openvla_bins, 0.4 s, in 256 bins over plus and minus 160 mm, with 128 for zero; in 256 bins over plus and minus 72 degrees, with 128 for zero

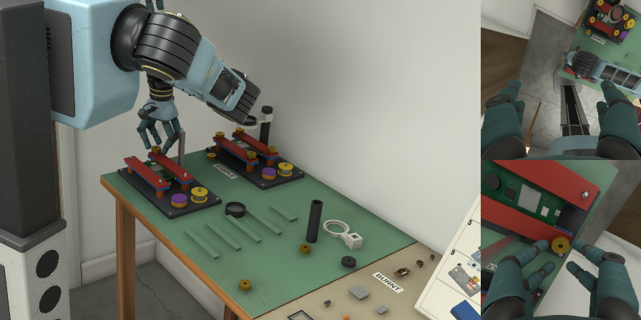R -214 -42 1584, -8 89 45, -89 -27 37, 34, tips 19 -25 131, 19 24 131, -19 16 129, -19 -17 129. L -257 -384 1431, -8 89 45, 86 29 -42, 112, tips 19 66 131, 19 -66 131, -19 -66 131, -19 66 131. Base. Camera 759, 8 -89 -45

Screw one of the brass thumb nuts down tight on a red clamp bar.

121 131 122 135 52 90 76 128 128 128 128 128 128 128 129 128 128 127 129 128 128 128 128 128 128 255 128 128 128 128 128 128 128 128 128 128 128 128 128 128 128
